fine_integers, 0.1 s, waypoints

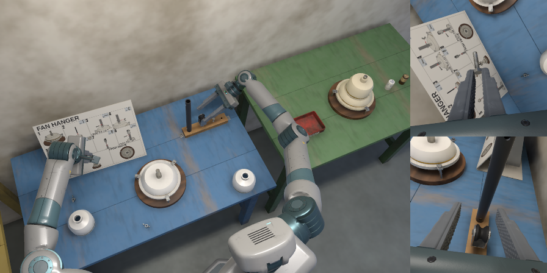R 720 -409 154, 26 77 -59, 95 -30 2, 60. L 770 129 362, 28 -28 -92, -65 65 -39, 12. Base. Camera 36 244 1655, 34 -34 -88, -68 -73 2
71971,-40903,15443,-19364,-14378,-10079,5960,76982,12894,36244,-11175,27149,-5502,1190,0,0,0

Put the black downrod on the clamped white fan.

74113,-39350,15064,-19527,-13900,-10161,5960,76849,12865,36340,-11160,27156,-5468,0,-4,-6,-5
